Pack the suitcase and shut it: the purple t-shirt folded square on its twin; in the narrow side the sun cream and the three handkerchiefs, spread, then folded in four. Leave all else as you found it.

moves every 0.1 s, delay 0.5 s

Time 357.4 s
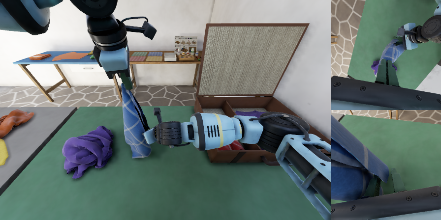C541 R475612332456570556580503559027e575565296 L465543324499596529518529406002e399493271 E500541

hold
R500500501500500500494
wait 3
R500500499500500500493
hold
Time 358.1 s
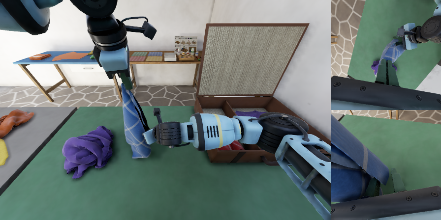C541 R474612332456570556580503559027e575565296 L465543324500596529518529406002e399493271 E500541

hold
hold
R500500501500500500494
hold
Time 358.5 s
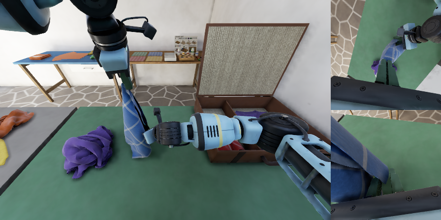C541 R475612332456570556580503559021e575565296 L465543324500596529518529406002e399493271 E500541

R500499500500500500503
hold
R500500500500500500495
hold
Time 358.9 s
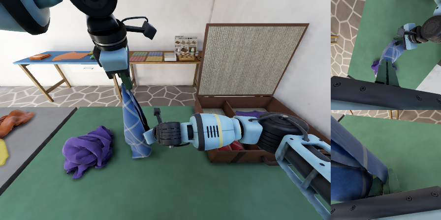C541 R474612332456570556580503559014e575565296 L465543324500596529518529406002e399493271 E500541

hold
hold
hold
hold
